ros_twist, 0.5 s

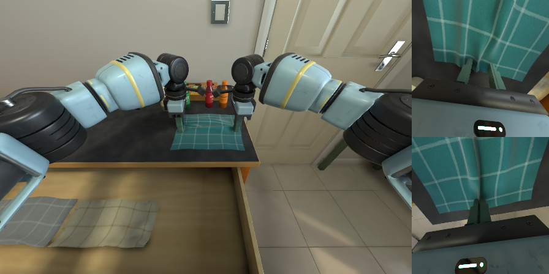R 648 -116 864, 0 0 -100, 100 2 0, 2. L 661 98 864, 0 0 -100, -100 -2 0, 36. Base. Head 0 42. Camera 234 0 1189, 74 0 -67, 0 -100 0

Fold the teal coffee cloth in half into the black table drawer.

right_twist: {linear: {x: 0.000, y: 0.000, z: 0.000}, angular: {x: 0.00, y: 0.00, z: 0.00}}
right_gripper: {position: 0.000}
left_twist: {linear: {x: 0.000, y: 0.000, z: 0.000}, angular: {x: 0.01, y: 0.01, z: 0.00}}
left_gripper: {position: 0.029}
cmd_vel: {linear: {x: 0.000, y: 0.000}, angular: {z: 0.000}}
head: {pan: 0.00, tilt: 0.00}
